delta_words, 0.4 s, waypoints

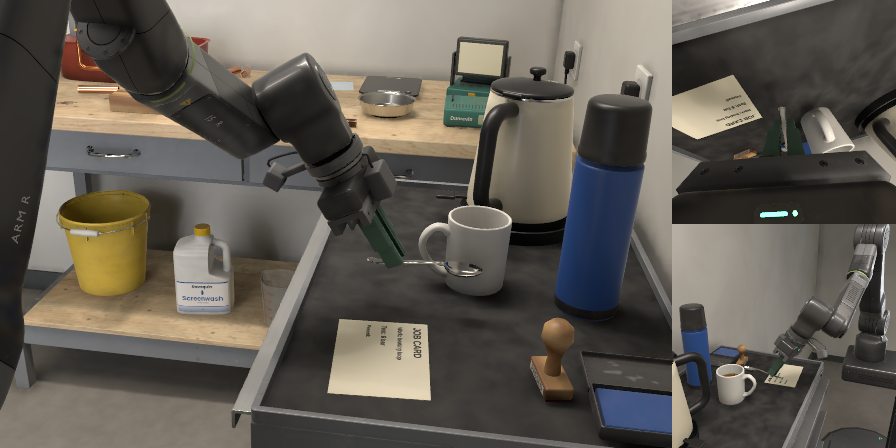R 77 397 827, 51 86 4, 24 -18 95, 7. Camera 1429, 1 40 92, 100 -2 0

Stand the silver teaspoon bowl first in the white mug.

R right 19 up 56 away 17 tipaway 20 cw 15 tipleft 5 close 7
